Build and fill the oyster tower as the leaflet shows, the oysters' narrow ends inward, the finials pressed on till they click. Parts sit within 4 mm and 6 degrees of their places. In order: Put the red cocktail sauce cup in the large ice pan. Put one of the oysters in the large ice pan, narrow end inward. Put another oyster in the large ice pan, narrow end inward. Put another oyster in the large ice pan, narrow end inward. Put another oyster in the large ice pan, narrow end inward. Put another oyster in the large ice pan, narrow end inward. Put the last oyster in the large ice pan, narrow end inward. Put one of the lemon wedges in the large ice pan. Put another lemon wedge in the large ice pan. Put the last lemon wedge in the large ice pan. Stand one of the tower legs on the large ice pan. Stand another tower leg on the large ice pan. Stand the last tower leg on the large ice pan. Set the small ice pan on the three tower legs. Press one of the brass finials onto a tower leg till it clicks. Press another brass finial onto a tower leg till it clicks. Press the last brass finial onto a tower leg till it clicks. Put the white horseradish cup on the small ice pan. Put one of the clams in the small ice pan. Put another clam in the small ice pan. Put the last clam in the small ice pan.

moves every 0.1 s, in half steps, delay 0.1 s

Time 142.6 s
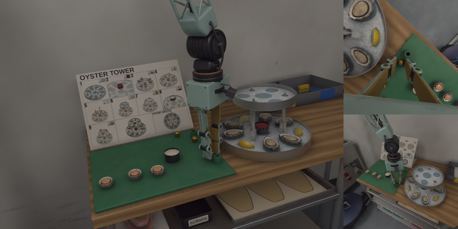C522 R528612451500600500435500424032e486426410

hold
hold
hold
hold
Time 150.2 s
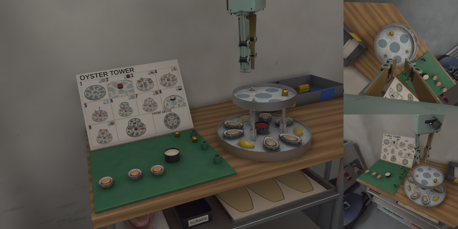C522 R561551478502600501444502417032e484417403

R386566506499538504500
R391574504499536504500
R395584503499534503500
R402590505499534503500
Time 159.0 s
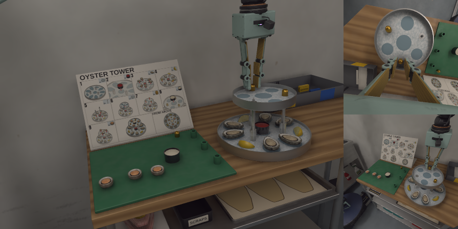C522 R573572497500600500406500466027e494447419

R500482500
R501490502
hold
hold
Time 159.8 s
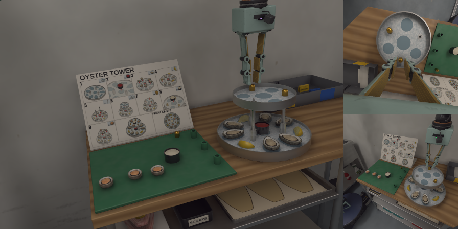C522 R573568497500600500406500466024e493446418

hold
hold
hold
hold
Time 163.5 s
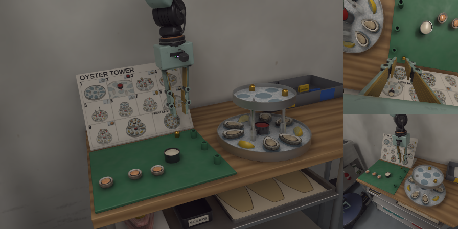C522 R503593493501600500406501466032e460420426

R485544499
R498526501
R500512500
hold
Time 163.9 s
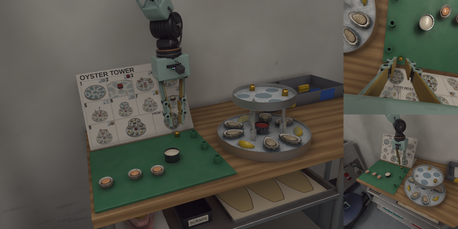C522 R500601493500600500406500466032e460425430

hold
hold
hold
R502512499
R501524497
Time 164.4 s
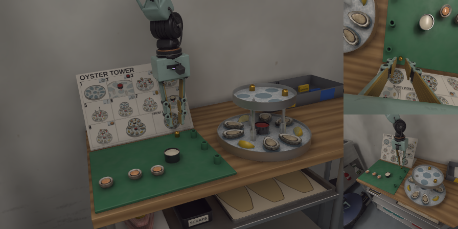C522 R500601493500600500406500466032e460425430

R501540497
R500546500
R501542502
R500530500
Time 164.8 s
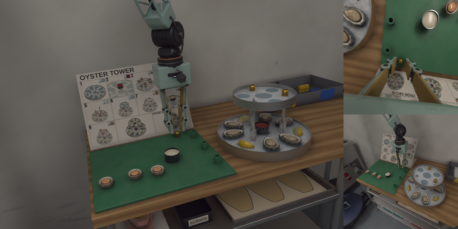C522 R501609493500600500406500466032e462430432

R500514500
R500506500
hold
R500500500
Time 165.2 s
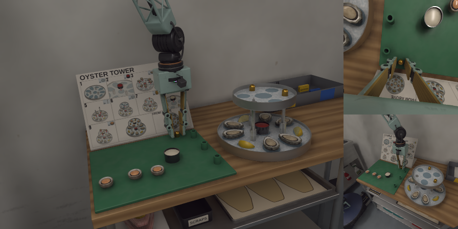C522 R500612493500600500406500466032e463433434

hold
hold
R500500500500500500468
hold
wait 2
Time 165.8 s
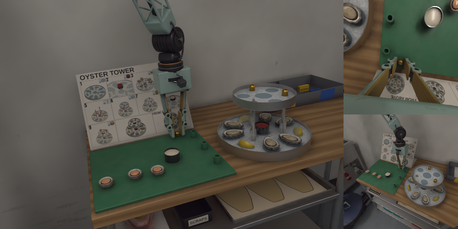C522 R500612493500600500406500466020e463433434

hold
hold
R500494500
R500482500
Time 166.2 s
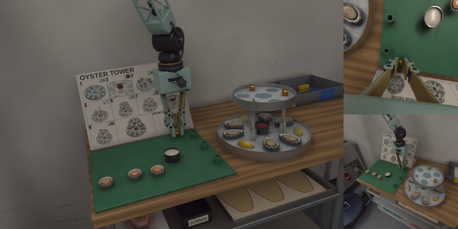C522 R500612493500600500406500466019e463433434

R504456499
R508430497500504500500
R522408490500508500500
R542396481499516503500
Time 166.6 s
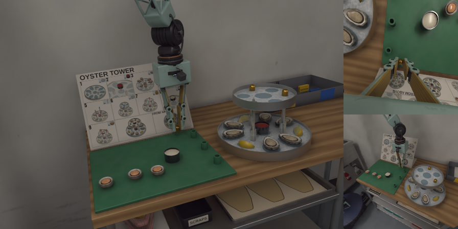C522 R501604493501600500406501467019e462427431

R563398474499522503500
R578408468499528503500
R590418466498532501500
R599426461498536501500
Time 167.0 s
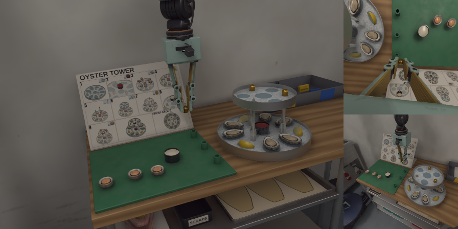C522 R512584488500600501402500481019e464416420

R604436459497538499500
R606444458497538499500
R610452457499540498500
R611460455499540498500
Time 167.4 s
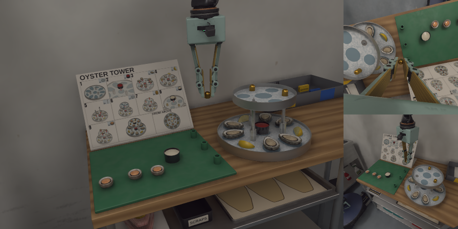C522 R533569481499600500400499507019e472413410

R611470455499540498500
R606480457499538498500
R591494464499532496500
R572508470499526496500
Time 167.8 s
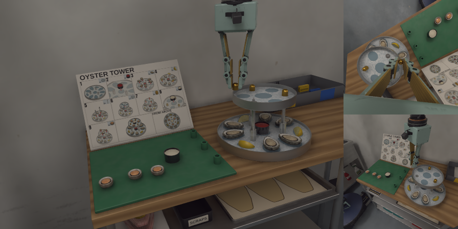C522 R555562472498600501406498535019e483416403

R548518481499518496500
R525526491
R506522498
R500514500
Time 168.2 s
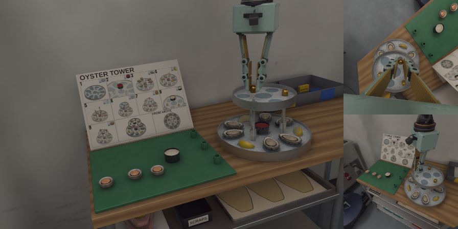C522 R567565467499600500412499547019e490421401

hold
hold
hold
R500508500
R500516500
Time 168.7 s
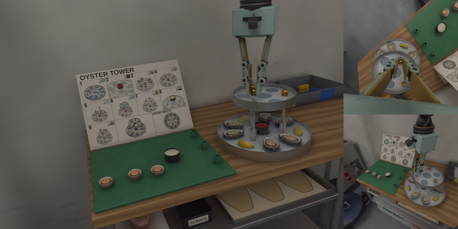C522 R567567467500600500412500547019e490421402

R500520500
R500518500500502500500
R500516500
R500516500
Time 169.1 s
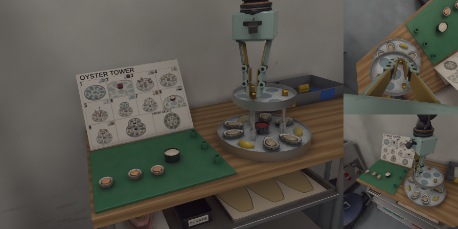C522 R567570467500600500412500547019e491423402

R500516500
R500516500
R500516500
R498522501
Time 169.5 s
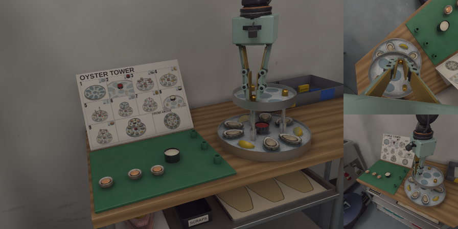C522 R567573467500600500412500548019e491424403

R498526501
R497530499
hold
hold
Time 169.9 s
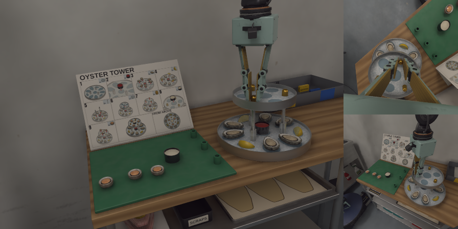C522 R567573468500600500412500548019e491424403

R500514500
R500504500
hold
R497502499
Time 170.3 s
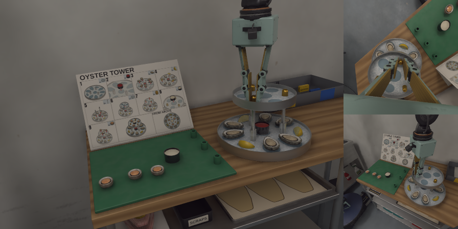C522 R567574468500600500412500548019e491425403

hold
hold
R500502500498500501513
hold
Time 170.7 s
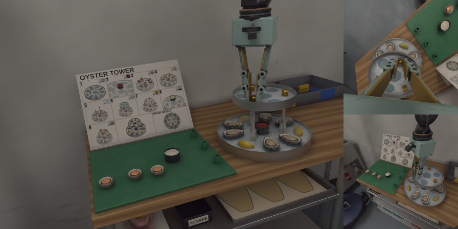C522 R566574467500600500412500548019e491424403

hold
hold
R500498500
R500486500
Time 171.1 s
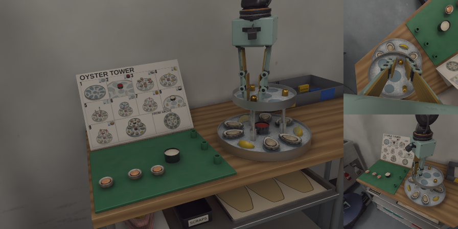C522 R566574467500600500412500548032e491425403

R500468500
R496434499
R487408498501498502500
R468394492501496502500
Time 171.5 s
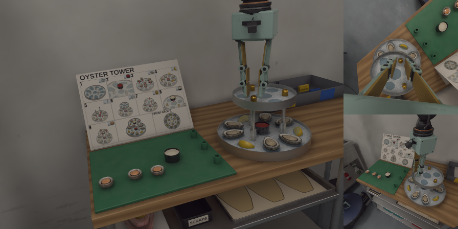C522 R566567467500600500412500548032e489421402

R447402489500496500500
R420434484498494501500
R399472478498492501500
R385516475499490503500
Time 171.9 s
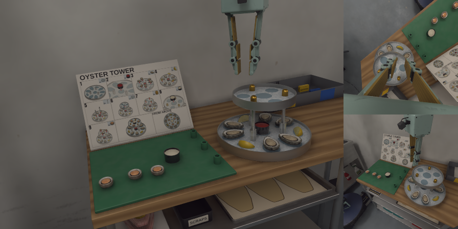C522 R556548465501600501411501545032e479406396

R380544472499488503500
R383566473497490503500
R387578474497490503500
R392584476498490505500
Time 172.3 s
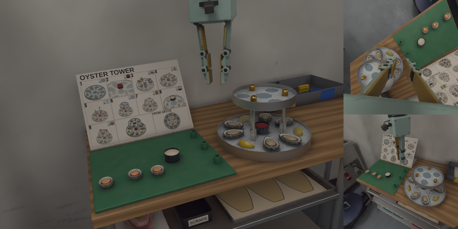C522 R530557459502600501407501538032e465395395

R397588477499492504500
R402592479499492504500
R407592477499492503500
R421586481499492503500
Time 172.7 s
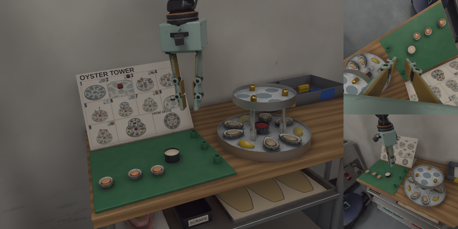C522 R511573454501600500405501533032e462396399

R435574485
R456554490
R475540494501498502500
R490524497
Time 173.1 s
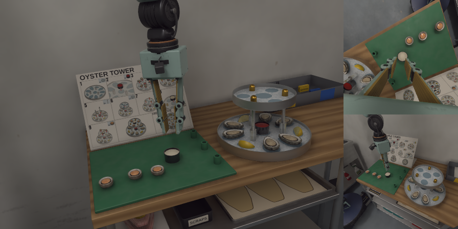C522 R497589451501600500404501529032e461401406

R496514499
R500504500499500503500
R500500500
hold
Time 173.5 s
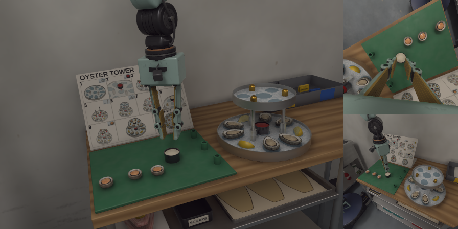C522 R496593451500600500404500528032e462403408

hold
R500514500500500500536
R500534500
R500560500
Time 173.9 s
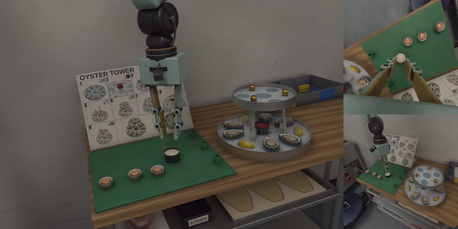C522 R496594451500600500404500528036e463405409

R500572500
R500566500502500499500
R500548500
R500524500
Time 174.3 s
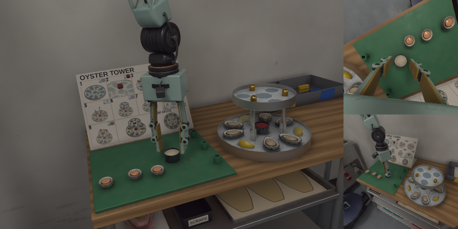C522 R496607451499600499404500528068e467413415

R500512500
hold
hold
hold
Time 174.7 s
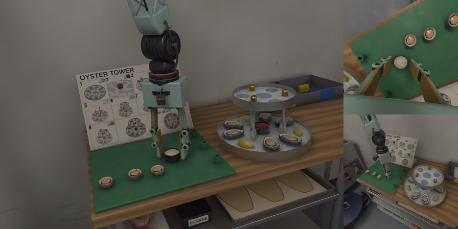C522 R496610451500600500404500528068e469416416

hold
R500500500500500500482
hold
hold
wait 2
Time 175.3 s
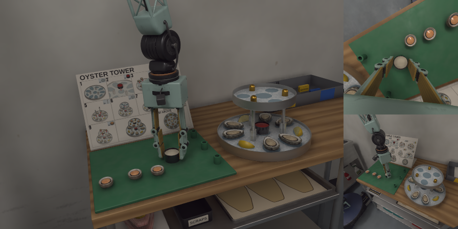C522 R496610451500600500404500528054e469416416

hold
R500492500
R500480500
R507454502
R517428505
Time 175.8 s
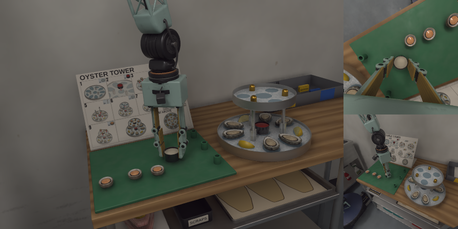C522 R496608451500600500404500528053e468414415

R536406513
R560398521
R582402528
R594410533
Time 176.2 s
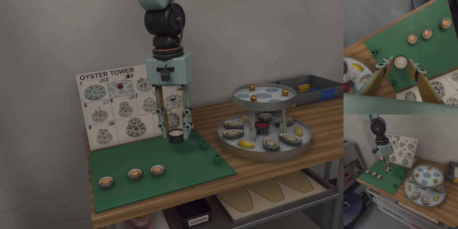C522 R503591453500600500404500528053e465404407

R602416536
R606424537
R611430537
R613436539
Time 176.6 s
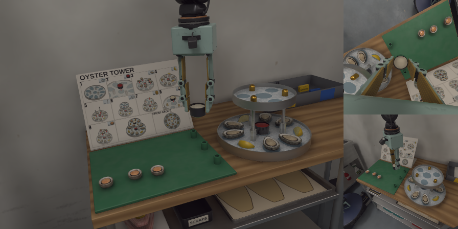C522 R523573460499600500404499528053e469402401

R616442542
R621450542
R623460544
R625472543
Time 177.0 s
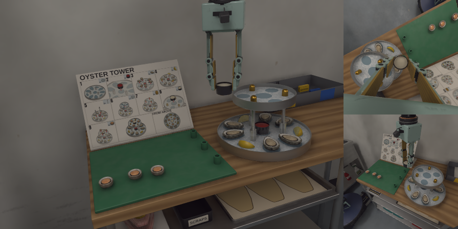C522 R549559470498600499404498528053e480412402

R623492542
R613516539
R590540532
R560560521
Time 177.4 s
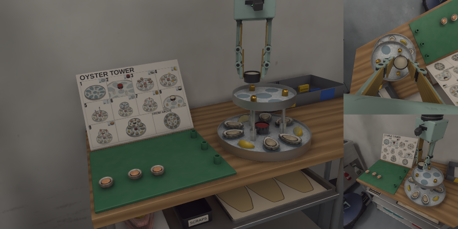C522 R570557477498600499404498528053e491426406

R532564512
R513554506
R503536501
R498518501
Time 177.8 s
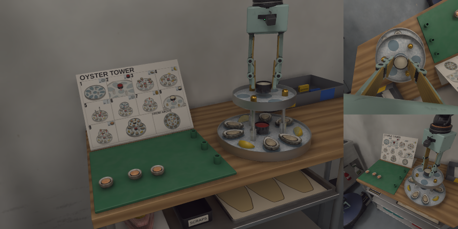C522 R578569480499600500404499528053e497438409

R500508500
hold
R500502500
hold
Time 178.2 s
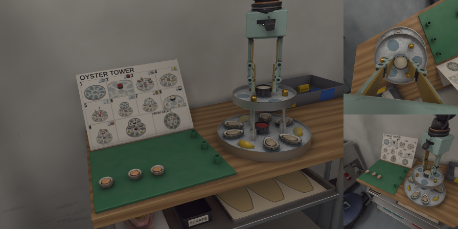C522 R578570480500600500404500528053e497438409

hold
R500500500500500500513
hold
hold
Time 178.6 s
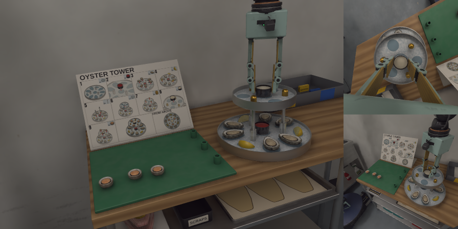C522 R578571480500600500404500528053e497438409

hold
hold
hold
R500494500
R500480500
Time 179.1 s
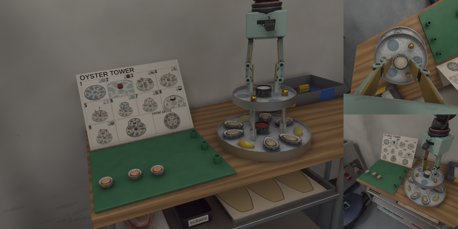C522 R578570480500600500404500528066e497438409

R497454499
R492426496500498500500
R477406489500492500500
R457400479500484500500
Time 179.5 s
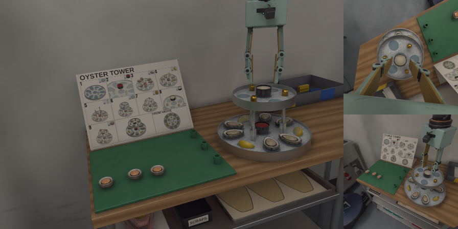C522 R577560480500600501404500527066e495434408

R433412466498474501500
R411438457499466503500
R395472450499460503500
R387500444497458503500
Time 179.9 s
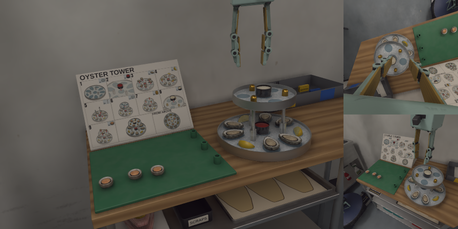C522 R563544473501600501400501508066e484414400

R387520444497456503500
R390536445497458503500
R392546447497460503500
R392552447495460504500
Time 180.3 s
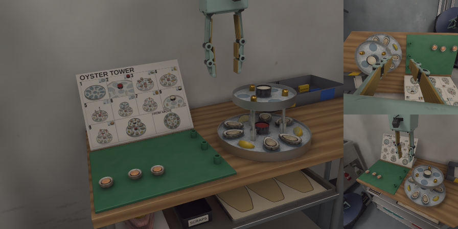C522 R537550459502600502403502474066e468395392

R397560449496460506500
R400566450498462505500
R402570452497462503500
R402574452497464503500
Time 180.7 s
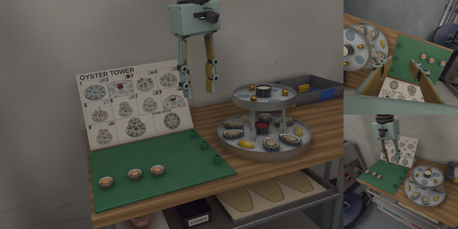C522 R519561450501600501413502451066e462391391

R405578453497464503500
R409580453499466503500
R413584456499468503500
R416588460499468504500
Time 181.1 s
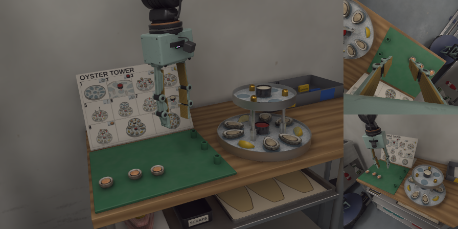C522 R500578440502600501428502431066e459391394

R428586464497472503500
R443578471499478503500
R462564482499486503500
R480550490
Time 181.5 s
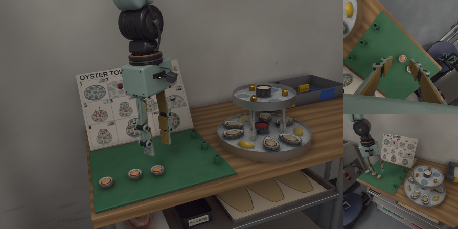C522 R486595434501600500442501418066e460398402

R492534494499498503500
R497518499
R502508499
hold
